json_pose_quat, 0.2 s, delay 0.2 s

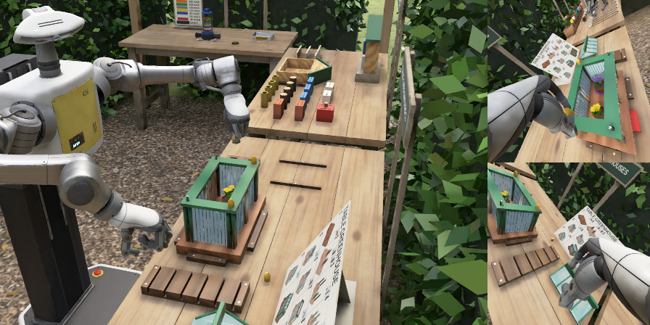R 556 -442 241, 0 1 -100, 86 50 0, 19, tips 16 26 122, 17 76 123, 7 47 80, -11 44 71. L 592 128 250, 0 0 -100, -59 81 0, 3, tips 17 -37 122, 19 -64 123, 7 -49 68, -11 -47 60. Base. Camera 991 -1184 926, -24 84 -48, 96 27 -1
{"right": {"position": [0.556, -0.442, 0.241], "rotation": [0.001, -0.499, -0.867, -0.002], "gripper": 0.019, "thumb": [0.016, 0.026, 0.122], "index": [0.017, 0.076, 0.123], "middle": [0.007, 0.047, 0.080], "ring": [-0.011, 0.044, 0.071]}, "left": {"position": [0.592, 0.128, 0.250], "rotation": [0.002, -0.310, 0.951, -0.001], "gripper": 0.003, "thumb": [0.017, -0.037, 0.122], "index": [0.019, -0.064, 0.123], "middle": [0.007, -0.049, 0.068], "ring": [-0.011, -0.047, 0.060]}, "base": [0.000, 0.000, 0.000]}

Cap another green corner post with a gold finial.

{"right": {"position": [0.557, -0.442, 0.241], "rotation": [0.002, -0.499, -0.867, -0.002]}, "left": {"position": [0.593, 0.128, 0.249], "rotation": [0.001, -0.310, 0.951, -0.001], "gripper": 0.000, "thumb": [0.018, -0.048, 0.118], "index": [0.021, -0.053, 0.118], "middle": [0.007, -0.048, 0.068], "ring": [-0.011, -0.046, 0.060]}, "base": [-0.067, 0.000, -0.001]}
